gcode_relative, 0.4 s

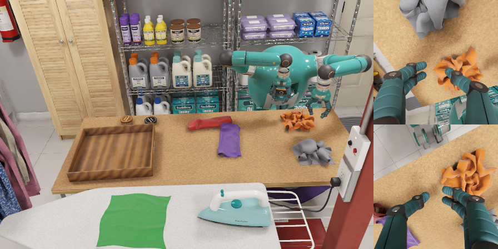R 399 -81 131, -1 -1 -100, 33 94 -1, 24, tips 0 -21 145, 12 21 146, -12 20 146. L 550 80 135, 0 1 -100, -41 -91 0, 36, tips 0 27 146, 12 -26 146, -12 -26 147. Base. Camera 1974 -479 1102, -81 -7 -58, -4 100 -5

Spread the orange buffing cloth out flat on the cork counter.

T1 G91 G1 X-4.2 Y19.2 Z-11.6 A-0.3 B0.0 C-9.7 S24.7
T2 G91 G1 X-11.2 Y-47.7 Z-7.7 A0.1 B0.0 C-12.7 S36.1
